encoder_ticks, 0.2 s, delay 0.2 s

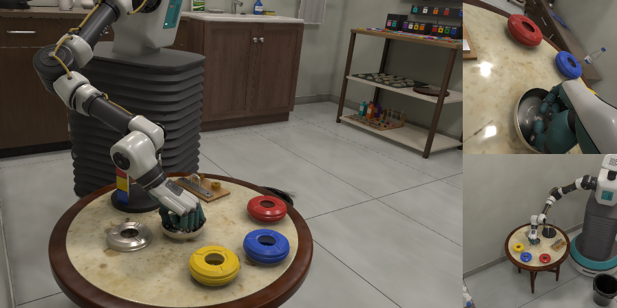R joints 0 56 86 72 -34 -24, 438 -524 502, 4 0 -100, 98 18 4, 4, tips 18 33 106, 18 61 107, 7 43 74, -10 41 65, -21 39 60. Torso joints 138. Base. Camera 791 -1237 1030, -30 87 -38, 93 35 6
2043,2681,3026,2867,1661,1774,4,18,33,106,18,61,107,7,43,74,-10,41,65,-21,39,60,138,0,0,2048

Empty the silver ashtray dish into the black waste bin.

2046,2677,3022,2865,1657,1772,2,18,35,105,19,58,106,7,43,71,-10,41,62,-21,39,57,138,0,0,2048
